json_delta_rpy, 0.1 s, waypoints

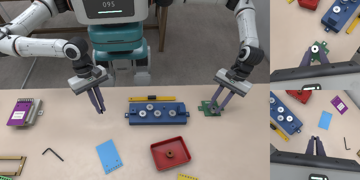R 493 -51 121, 32 13 -94, 58 -81 8, 9. L 464 433 35, 28 -30 -91, -73 -69 0, 28. Base. Camera 851 111 730, -59 -3 -81, 2 100 -5

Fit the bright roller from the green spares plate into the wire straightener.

{"right": {"position": {"x": -0.2, "y": -0.1, "z": 0.1}, "grip": 0.00}, "left": {"position": {"x": -0.4, "y": -41.3, "z": 62.4}, "rotation": {"roll": 0.2, "pitch": -0.1, "yaw": -5.3}, "grip": 0.00}, "base": {"forward": 0.5, "left": -0.1, "turn_left": 0.0}}
